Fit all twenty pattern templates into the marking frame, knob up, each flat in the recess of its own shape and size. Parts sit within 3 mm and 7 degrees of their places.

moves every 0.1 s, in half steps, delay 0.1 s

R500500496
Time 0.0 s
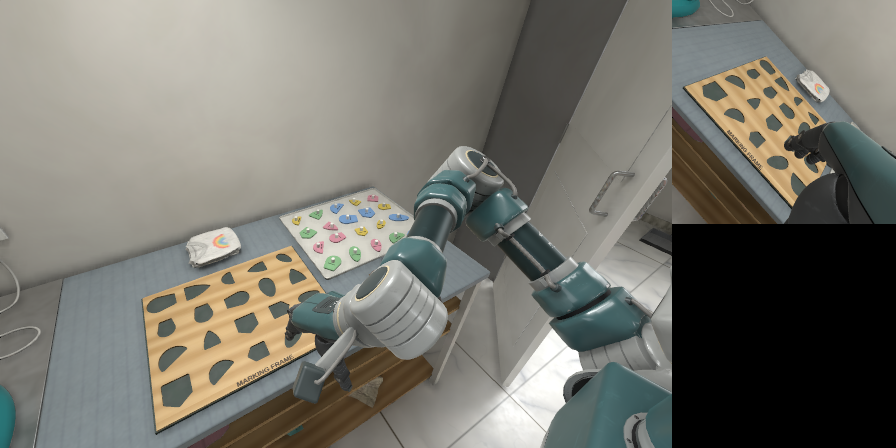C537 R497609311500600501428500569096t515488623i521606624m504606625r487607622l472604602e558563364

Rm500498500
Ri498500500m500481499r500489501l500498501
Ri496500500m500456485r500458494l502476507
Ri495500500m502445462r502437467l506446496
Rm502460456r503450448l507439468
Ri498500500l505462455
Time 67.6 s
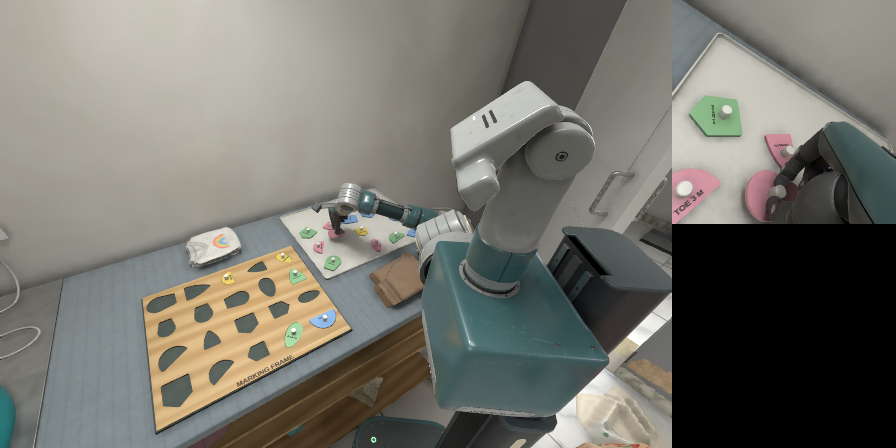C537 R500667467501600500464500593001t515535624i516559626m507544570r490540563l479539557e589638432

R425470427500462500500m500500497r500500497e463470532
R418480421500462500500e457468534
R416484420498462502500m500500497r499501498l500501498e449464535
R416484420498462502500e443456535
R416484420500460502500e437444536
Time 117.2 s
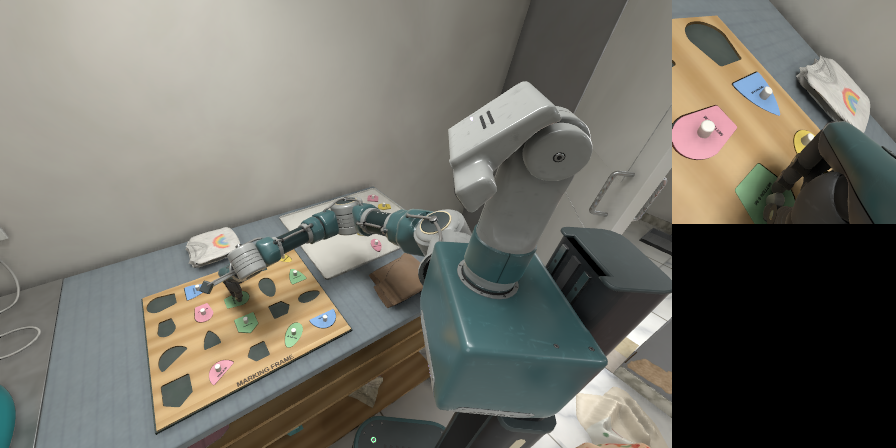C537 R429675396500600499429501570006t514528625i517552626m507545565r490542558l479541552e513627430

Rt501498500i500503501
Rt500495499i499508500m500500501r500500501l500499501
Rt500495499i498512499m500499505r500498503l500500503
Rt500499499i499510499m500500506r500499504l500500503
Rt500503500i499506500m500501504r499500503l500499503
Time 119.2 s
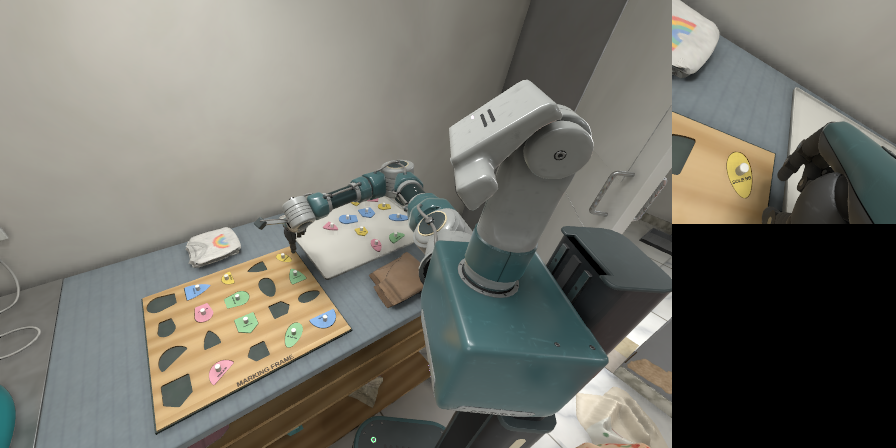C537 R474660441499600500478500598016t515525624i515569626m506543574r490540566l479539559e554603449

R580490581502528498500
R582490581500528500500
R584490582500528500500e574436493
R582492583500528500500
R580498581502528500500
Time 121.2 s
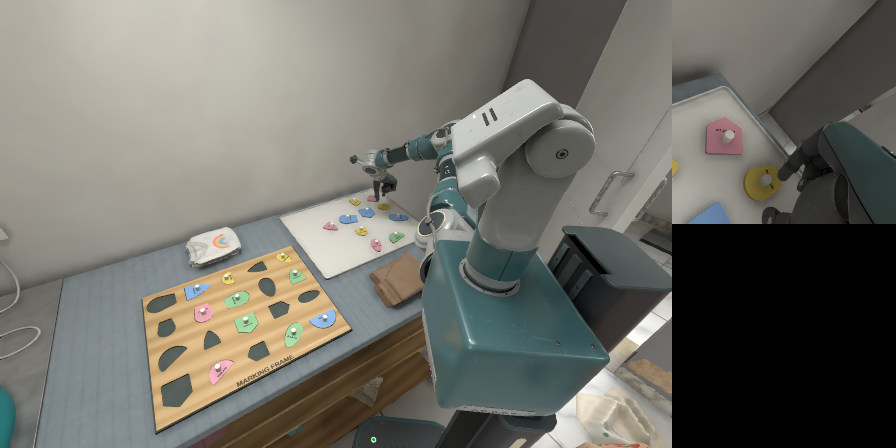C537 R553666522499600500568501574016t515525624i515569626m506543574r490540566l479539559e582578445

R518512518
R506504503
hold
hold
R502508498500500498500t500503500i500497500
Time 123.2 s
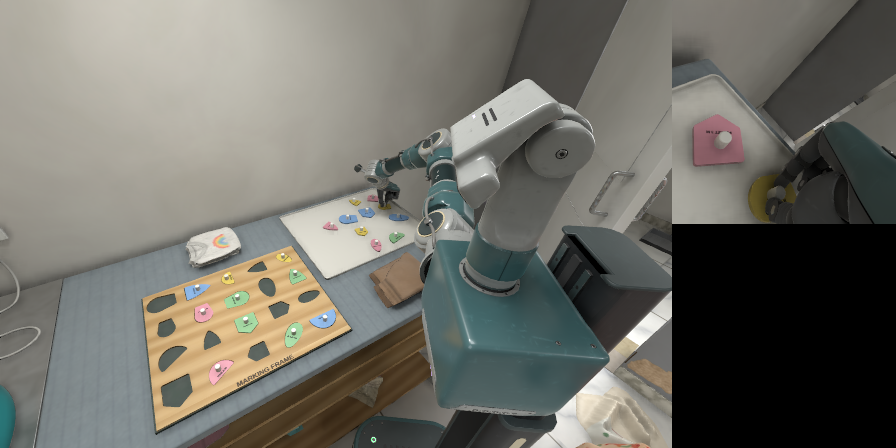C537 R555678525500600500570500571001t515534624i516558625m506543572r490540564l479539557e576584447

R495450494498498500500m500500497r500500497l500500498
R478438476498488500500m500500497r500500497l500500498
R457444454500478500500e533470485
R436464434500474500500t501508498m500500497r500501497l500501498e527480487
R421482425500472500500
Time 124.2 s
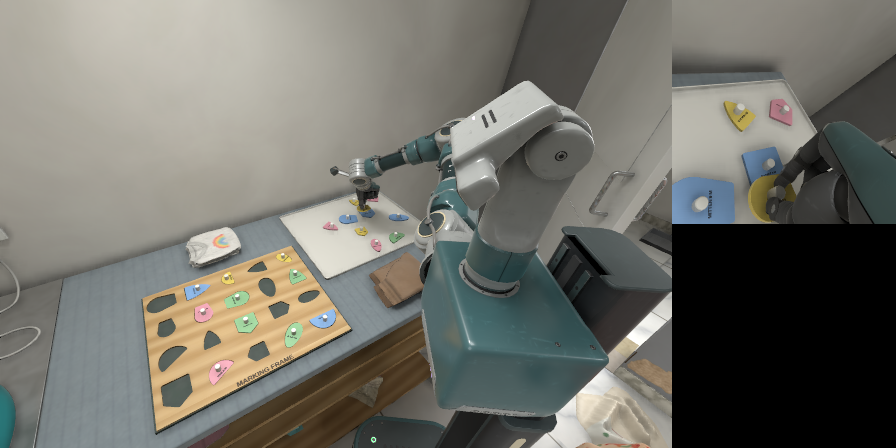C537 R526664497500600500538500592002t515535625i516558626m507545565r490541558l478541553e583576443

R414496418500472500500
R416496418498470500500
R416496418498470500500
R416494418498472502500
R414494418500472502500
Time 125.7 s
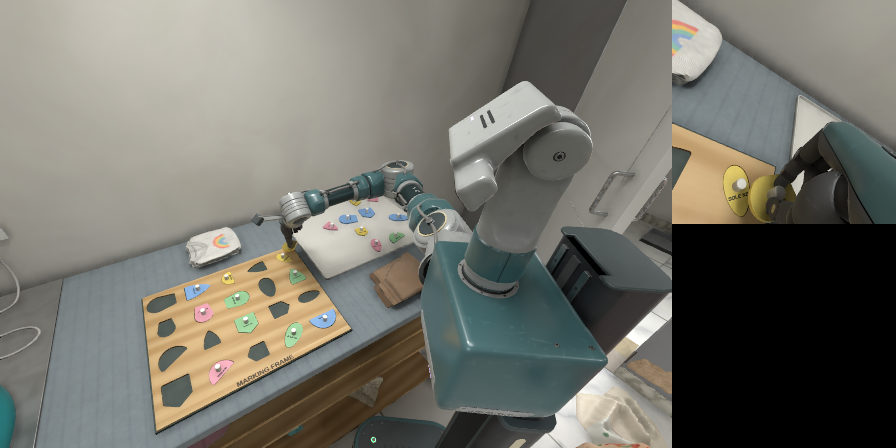C537 R460661435500600499463501593002t515535625i516558626m507545565r490542557l478541553e545609448

R416504416500472500500
R418506417500470500500
R418504417500470502500
R418504417500472502500
R418504417500472502500e424520457
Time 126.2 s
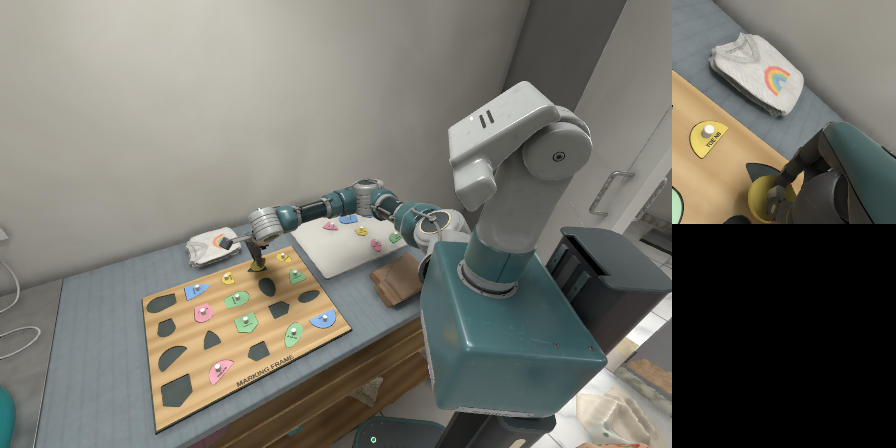C537 R436663413500600500439501579002t515535625i516558626m507545565r490542557l478541553e524620439

R418506417500472500500
R418504417500470500500
R418504417498470500500
R418504417498472502500
R420504417500472502500
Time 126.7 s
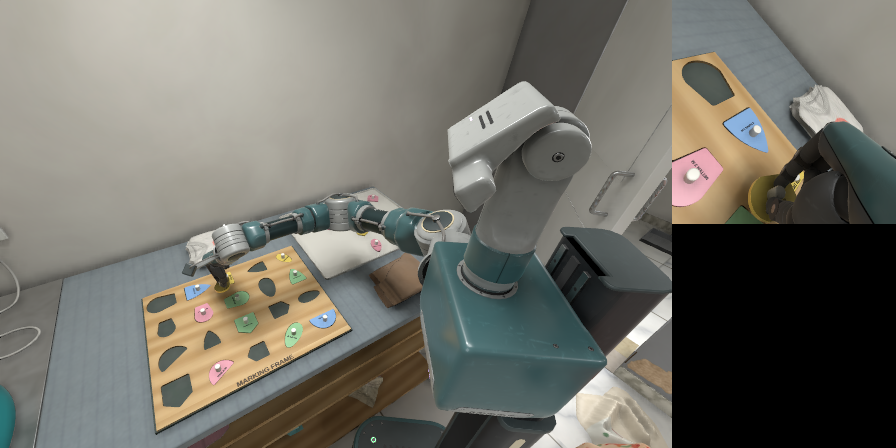C537 R416664394501600499422501562001t515535625i516558626m507545565r490542557l478541553e505624425

R418502417500470502500
R418502419500470502500
R420504421500472502500e443492429
R427508425500474502500e447490429
R442512439500478502500
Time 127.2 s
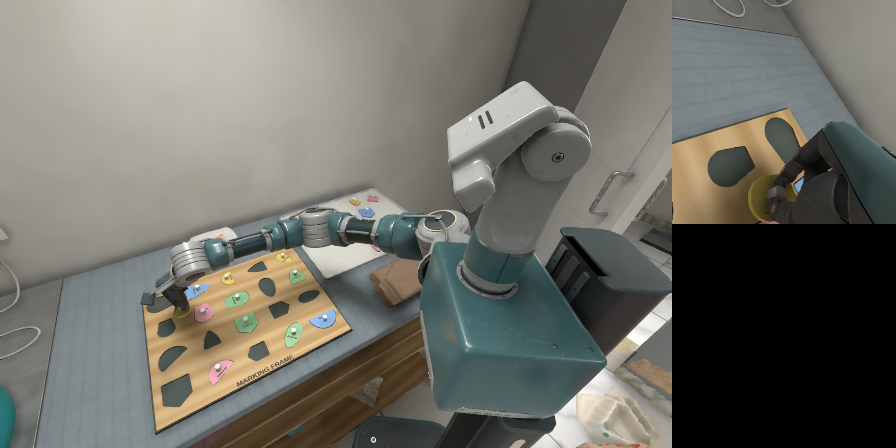C537 R393665372500600500408500539001t515535625i516558626m507545565r490542557l478541553e489623407

R460518458498484500500
R480514480
R495504492500498502500
hold
hold
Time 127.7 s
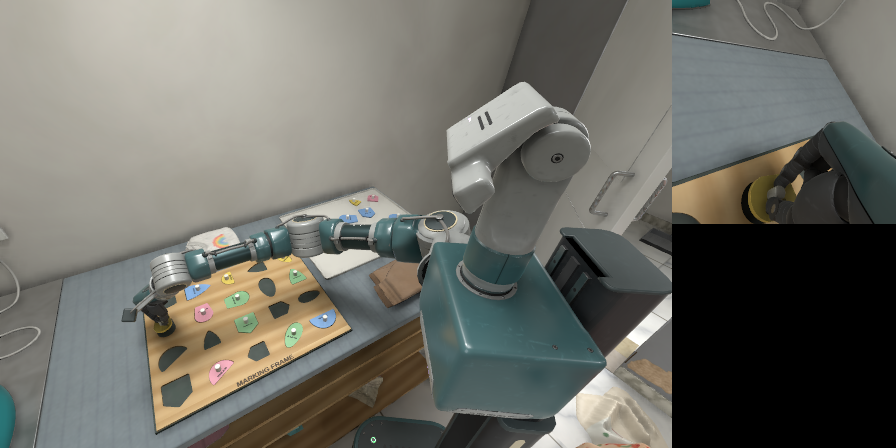C537 R389668368500600500406500534001t515535625i516558626m507545565r490542557l478541553e486623401

hold
hold
R498508500495498490500
R496516502492496483500
R496520502492494481500
R498518500495496484500
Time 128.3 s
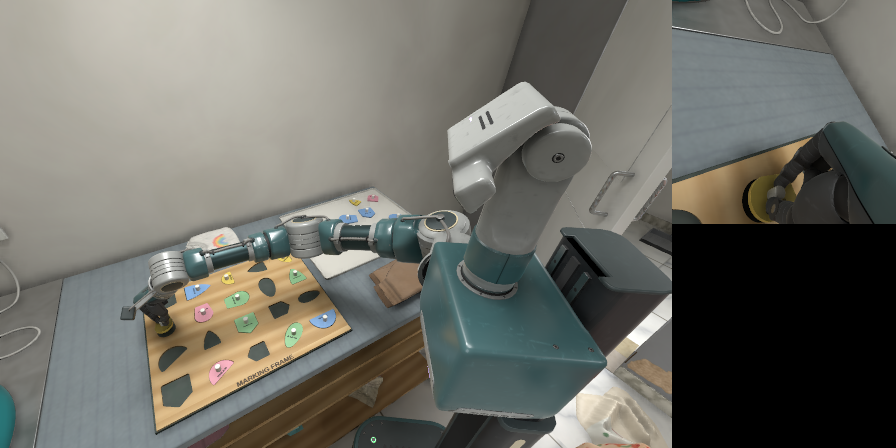C537 R389670369508600497406509532001t515535625i516558626m507545565r490542557l478541553e484622398

R500512500497498490500
R502508500
R500504500
R498504498503500506500
R502506498508500517500
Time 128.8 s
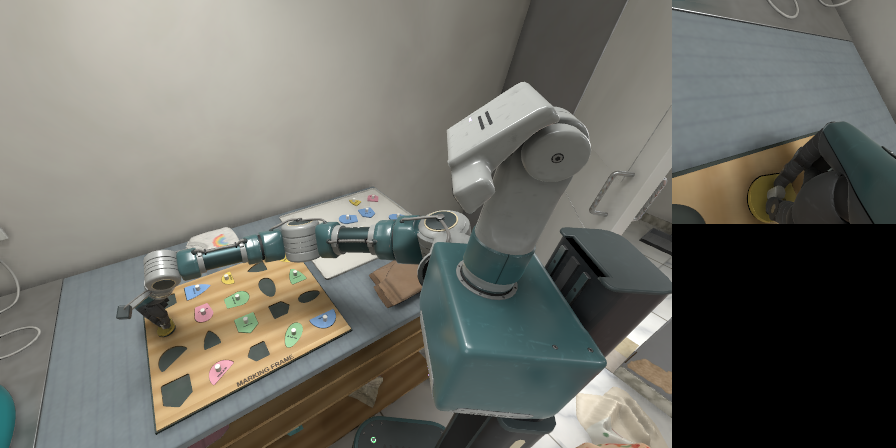C537 R388673369514599495406515531001t515535625i516558626m507545565r490542557l478541553e483622395

R510510497513500529500
R510508495508500523500
hold
hold
hold
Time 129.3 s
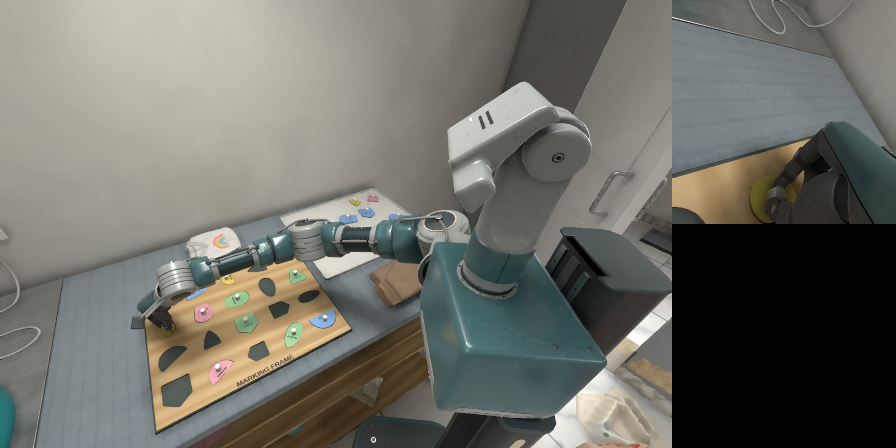C537 R388675369499600500405499531002t515534625i516557626m507545565r490542557l478541553e487626401

Rt501506498i501494498
Rt500502499i500498499
Rt500499500i500501500
Rt500499500i500501500
Rt500498500i500502500
Rt500498500i499503500
Rt500495500i499506500m500500501r500500501l500500501
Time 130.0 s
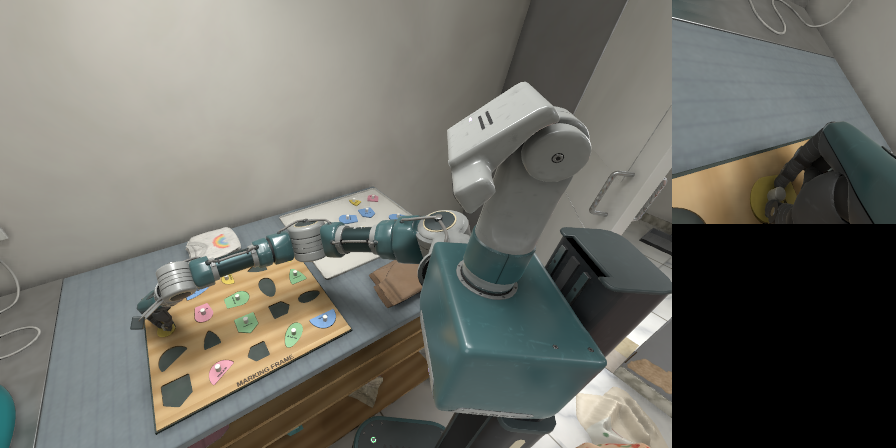C537 R388675369499600500405499531005t515532625i516559626m507545565r490542557l478541553e487626401

Rt500497500m500500502r500500503
Rm500497505r500499504l501497503
Rt500501500i500501500m500498505r500500504l501498504
R502494500t501500500i500501500m500500503r500500503
R504472500t500496500i500504500m500500502r500500502
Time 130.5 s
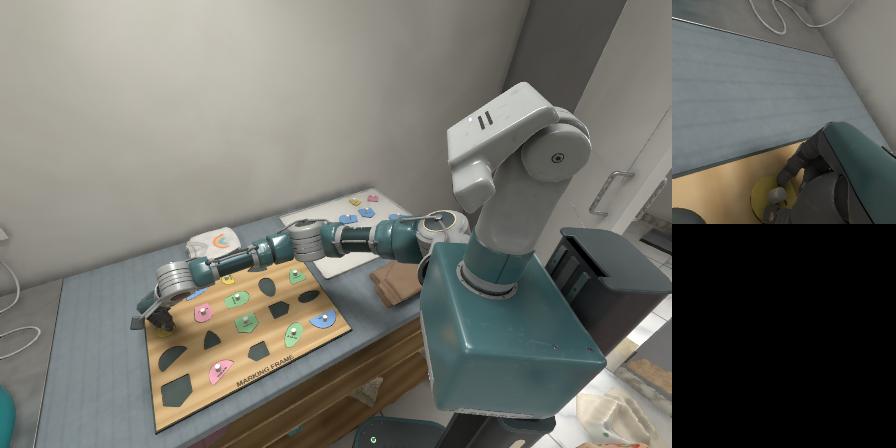C537 R388675369499600500405499531010t515529625i515565626m507542570r490541562l479539556e487626401

R510450503500496500500m500500502r500500502l500500502
R540450520500490500500r500500502e523482554
R573466545500486500500m500500502l500500502e550490588
R596480561500486500500r500499501e572498602
R602488563500484498500m499501502e584498599
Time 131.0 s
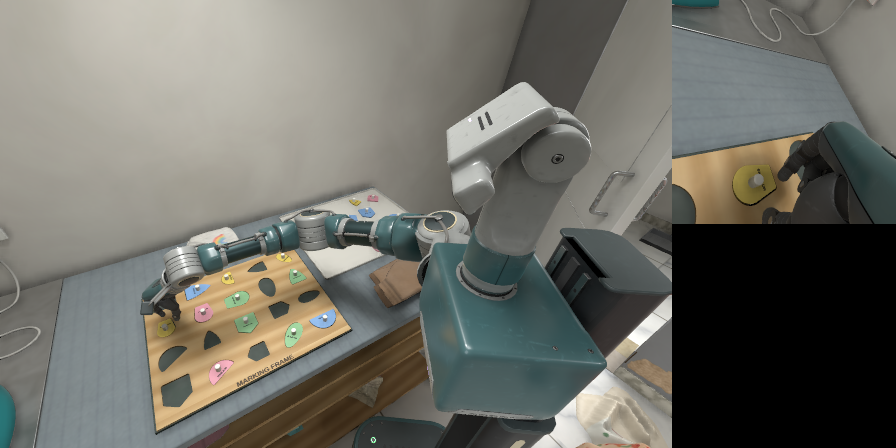C537 R401665377499600500403499523016t514525625i515569626m507543573r490541565l478539559e496623416

R604492560500484498500r500499501e589492592
R604492560500484498500
R604492560500484498500
R604494562500484498500
R604494562500484498500
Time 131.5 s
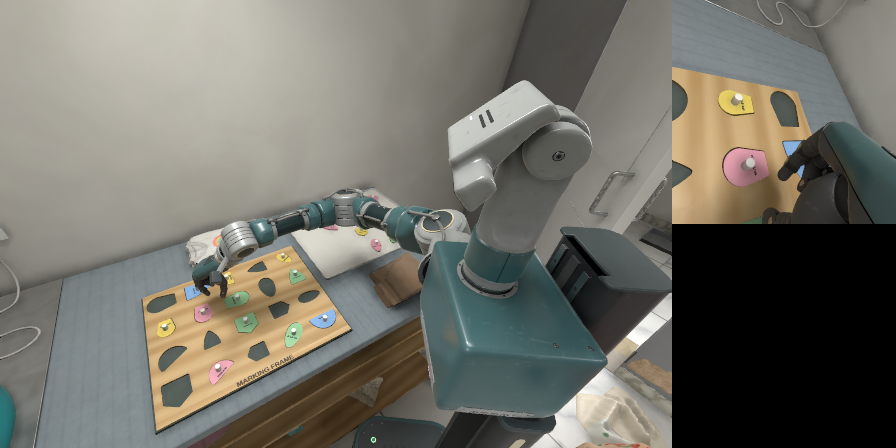C537 R424664391499600501401499511016t514525625i515569626m506543574r490540566l478539560e521619438

R604492562500484498500
R604492560500484498500
R602490561500484500500
R602492561500484500500
R604492562500484498500
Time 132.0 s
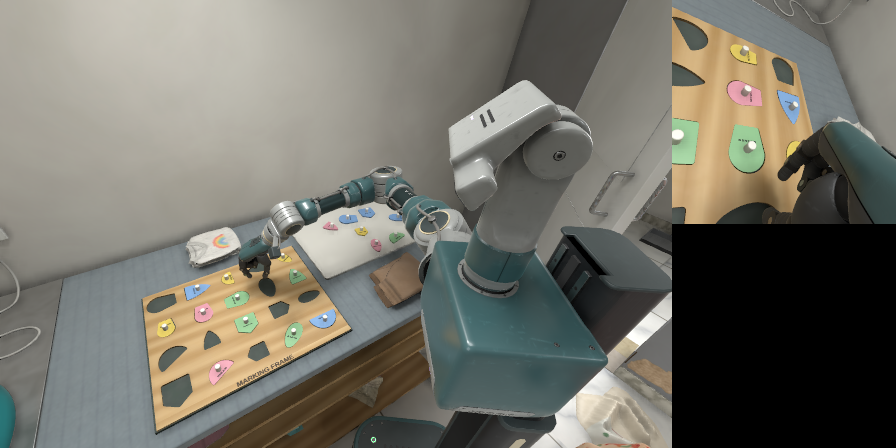C537 R451662407499600501400499497016t514525625i515569626m506543574r490540566l478539560e551605449

R604492562498484498500
R604494560498484498500
R604496560500484500500e601416480
R604500560500484500500e596426473
R604502560500484498500
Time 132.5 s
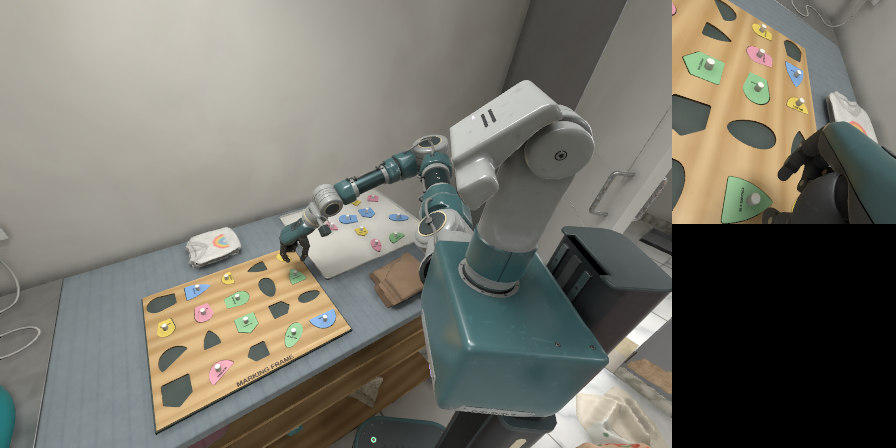C537 R480661424499600500402499482016t514525625i515569626m506543574r490540566l478539560e578583446

R604504560500484498500
R604506560500482498500
R602506561500482500500
R604506559500482498500
R604504557500482498500
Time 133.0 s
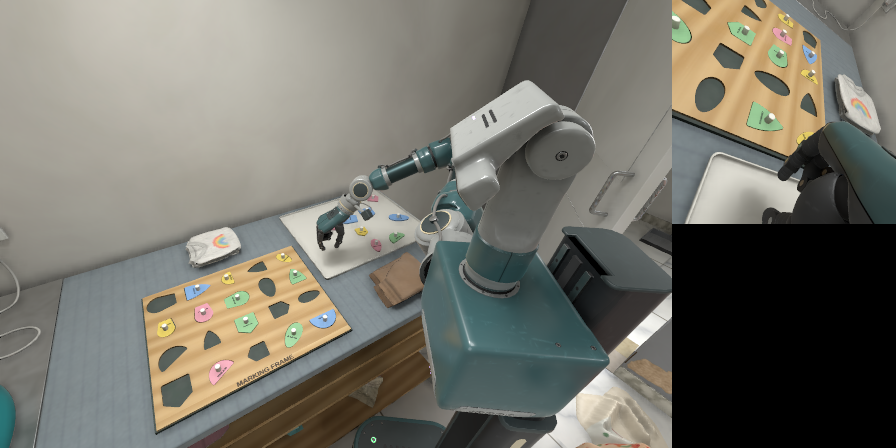C537 R506663441500600501405500469016t514525625i515569626m506543574r490540566l478539560e599576437

R602504557498482498500
R602504559498484500500
R602506561500484500500
R602506559502484498500
R602504559500484498500
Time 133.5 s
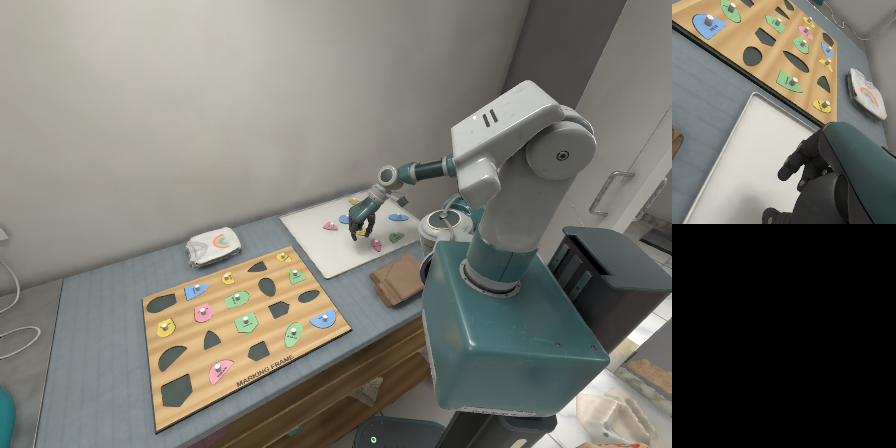C537 R532665456499600500410499456016t514525625i515569626m506543574r490540566l478539560e614583428

R602502559500484498500
R600504559500484498500
R594508555500484498500
R572514543500488498500
R549518530500490498500
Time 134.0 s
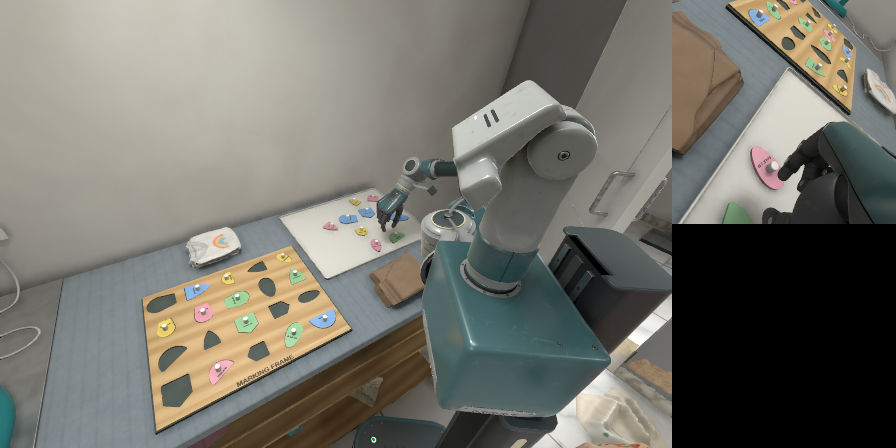C537 R557667471499600500417499444016t514525625i515569626m506543574r490540566l478539560e618589425

R523514514
hold
hold
hold
hold
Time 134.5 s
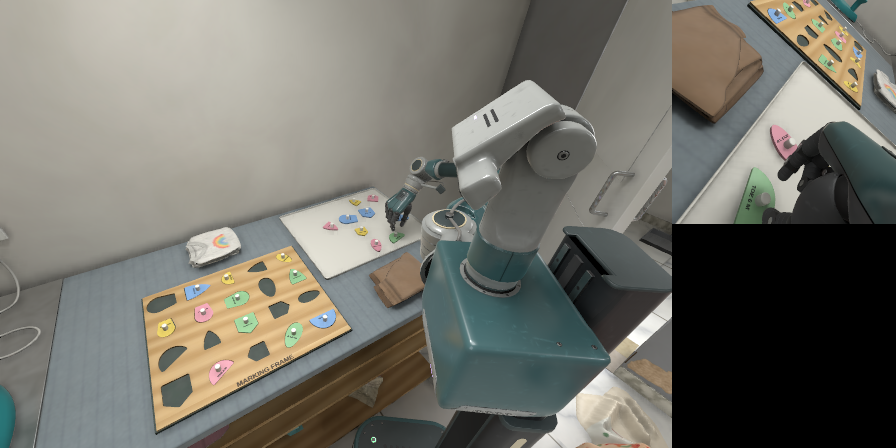C537 R560669473500600500418500442016t514525625i515569626m506543574r490540566l478539560e617590426

hold
R496498500
hold
R496500498
hold
hold
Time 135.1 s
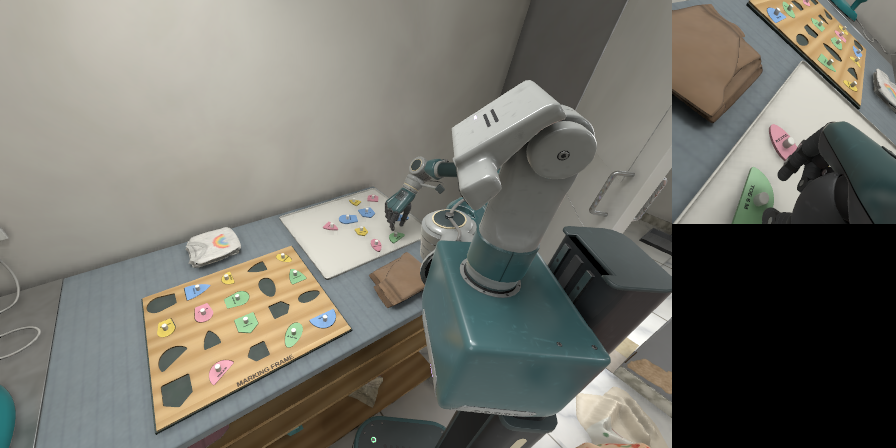C537 R560669473500600500418500442016t514525625i515569626m506543574r490540566l478539560e617590426

R498506496t501504500i500496500
R496516496502500500500t501506499i501493499m500500499r500500499l501500499
R496522496t501503499i500497499m501500500r501500500l501500500
R496526496t500501500r500500501
R498526498m500500501r500500501
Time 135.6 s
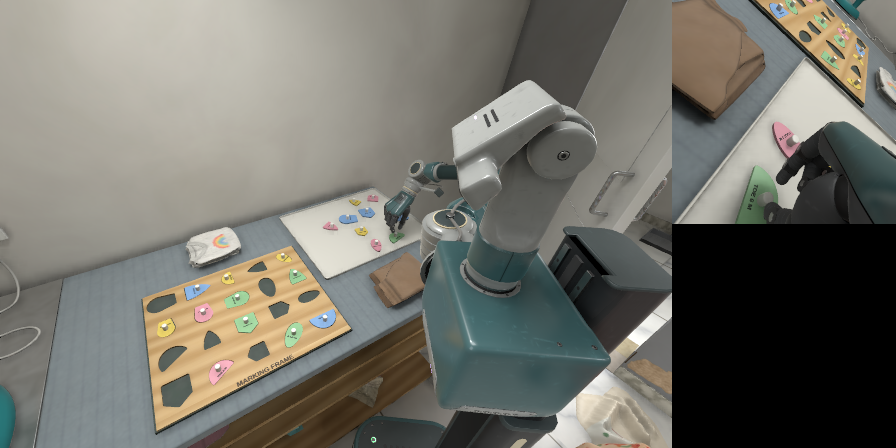C537 R559673473500600500418500442010t515529624i516565625m507543574r490540566l479539559e616592427

R498522498t500501500i500498500
R498516498t500505500i500496500
R498510498
Rt500504500i500496500
Rt500504500i500496500
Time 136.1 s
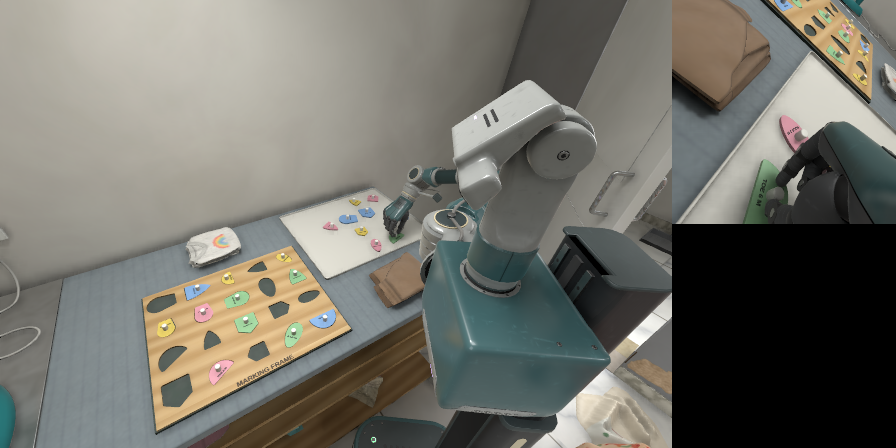C537 R559677473500600500418500442004t515533624i516561625m506543574r490540566l479539560e616594427

R498500498t500504500i501496500
Rt499500500i500499500
Rt500504499i500496499m500500499r500500499l500500499
Rt501507498i501493498m500500497r500500497l500500497
R500496498
R500474498t500508498i501493498m500500497r500500497l501500497
